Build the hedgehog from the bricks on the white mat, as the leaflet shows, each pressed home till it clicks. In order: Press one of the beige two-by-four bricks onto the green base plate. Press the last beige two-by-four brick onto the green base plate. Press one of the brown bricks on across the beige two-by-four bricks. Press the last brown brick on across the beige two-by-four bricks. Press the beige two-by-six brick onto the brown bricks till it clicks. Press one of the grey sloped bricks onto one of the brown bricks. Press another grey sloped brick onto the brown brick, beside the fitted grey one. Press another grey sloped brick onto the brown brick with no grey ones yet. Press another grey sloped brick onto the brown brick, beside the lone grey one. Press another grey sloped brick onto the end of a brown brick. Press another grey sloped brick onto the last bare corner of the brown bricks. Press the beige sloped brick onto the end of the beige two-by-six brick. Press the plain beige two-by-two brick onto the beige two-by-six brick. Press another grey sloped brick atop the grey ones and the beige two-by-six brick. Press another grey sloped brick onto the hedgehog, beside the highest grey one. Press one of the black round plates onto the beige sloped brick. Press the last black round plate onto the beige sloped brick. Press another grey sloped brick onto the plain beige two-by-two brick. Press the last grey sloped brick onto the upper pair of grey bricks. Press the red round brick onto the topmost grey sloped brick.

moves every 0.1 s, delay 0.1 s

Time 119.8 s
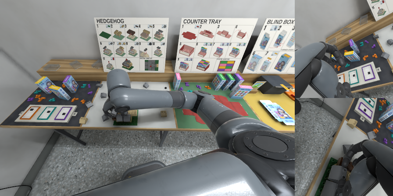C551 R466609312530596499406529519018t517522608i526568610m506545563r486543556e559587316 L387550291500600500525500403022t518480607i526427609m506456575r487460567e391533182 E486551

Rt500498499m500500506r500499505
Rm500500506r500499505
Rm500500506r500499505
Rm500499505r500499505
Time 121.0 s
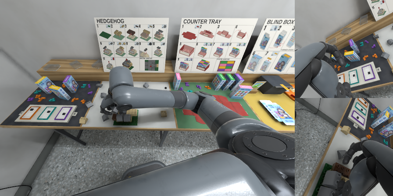C551 R463605313518598500404518519022t517519608i526573609m506544575r487540567e560588316 L387550291500600500525500403022t518480607i526427609m506456575r487460567e391534183 E486551

R497509500
R499507500
R500507500
R501507500
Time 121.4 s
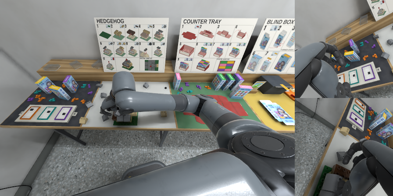C551 R462609313514599501403514520022t517520607i526573609m506544575r487540567e562590314 L387550291500600500525500403022t518480607i526427609m506456575r487460567e391534183 E486551

R501508500
R500509500
R500509500
hold
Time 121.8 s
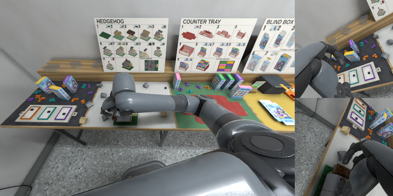C551 R461610313514599501403514520022t517520606i526573609m506544575r487540567e562591314 L387550291500600500525500403022t518480607i526427609m506456575r487460567e390534183 E486551

R500509501t501499502
hold
Rt501499503
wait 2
R500503500t500497504i500502501
R501497500i500502500
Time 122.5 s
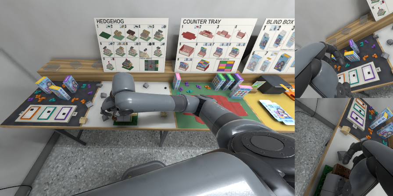C551 R461609313515599501403514520022t517520606i526573609m506544575r487540567e562591314 L387550291500600500525500403022t518480607i526427609m506456575r487460567e390534183 E486551

R501492500t501496503
R500487502
R495483509501500501500t500500499
R487483519502501501500t500501498
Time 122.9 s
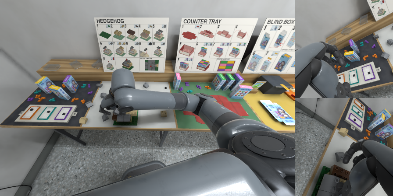C551 R461604315514599501403514520026t518516610i527575609m506544575r487540567e560588315 L387549291500600500525500403022t518480607i526427609m506456575r487460567e390533183 E486551

R479488531504502501500
R473493539507503502500
R469496545510504503500
R466498549512505503500
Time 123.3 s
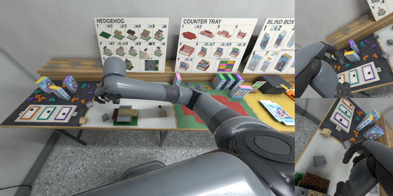C551 R449600331512599510404509525025t518517608i527575609m506544575r487540567e551583319 L387550291500600500525500403022t518480607i526427609m506456575r487460567e391533182 E486551

R465500550513506503500
R465502550513506502500
R465504551513506502500
R465505551514506502500
